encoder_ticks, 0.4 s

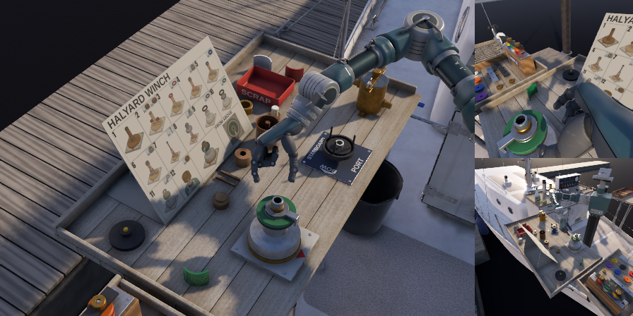R joints 110 69 -112 111 104 -31 44, 542 -135 170, -5 66 -75, 100 10 1, 42, tips 16 8 124, 15 85 125, 7 43 72, -10 41 62, -22 40 56. Torso joints 658. Base. Camera 584 729 1094, 3 -70 -71, -100 -6 1
3295,2830,773,3316,3228,1699,2553,42,16,8,124,15,85,125,7,43,72,-10,41,62,-22,40,56,658,0,0,2048

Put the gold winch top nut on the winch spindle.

3305,2839,780,3307,3230,1674,2548,41,15,8,124,15,85,125,7,43,74,-10,41,66,-21,40,59,658,0,0,2048
